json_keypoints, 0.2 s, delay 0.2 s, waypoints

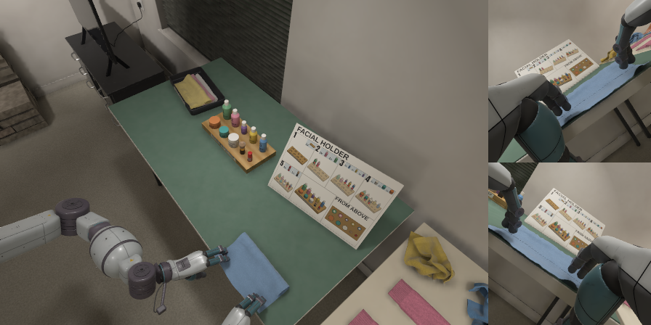R 812 -340 3, 54 8 -84, 83 14 55, 92, tips 21 2 153, 30 114 155, 5 114 155. L 812 -146 0, 54 -10 -84, -82 16 -55, 92, tips 21 -2 153, 30 -114 154, 6 -115 154. Base. Camera 698 -482 1054, 37 48 -80, 79 -62 -1
{"right": {"points": [747.3, -350.0, 103.6, 765.9, -348.0, -27.6, 858.6, -332.6, 33.8], "thumb": [21.2, 1.6, 153.4], "index": [30.0, 114.2, 154.8], "middle": [5.4, 114.1, 154.6]}, "left": {"points": [748.0, -134.4, 101.1, 766.4, -137.2, -30.0, 858.4, -154.8, 30.9], "thumb": [21.2, -2.0, 152.9], "index": [29.6, -113.7, 154.5], "middle": [6.3, -114.5, 154.5]}, "base": [0.0, 0.0, 0.000]}

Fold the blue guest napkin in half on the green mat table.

{"right": {"points": [749.9, -351.1, 98.2, 767.1, -349.3, -33.1, 860.5, -333.8, 27.3], "thumb": [21.4, 1.2, 153.6], "index": [30.1, 114.1, 154.9], "middle": [6.3, 114.3, 154.6]}, "left": {"points": [749.6, -135.7, 97.0, 768.3, -138.5, -33.8, 859.7, -156.0, 26.7], "thumb": [21.3, -2.0, 153.0], "index": [29.8, -114.2, 154.7], "middle": [6.4, -114.3, 154.6]}, "base": [0.1, -0.1, 0.000]}
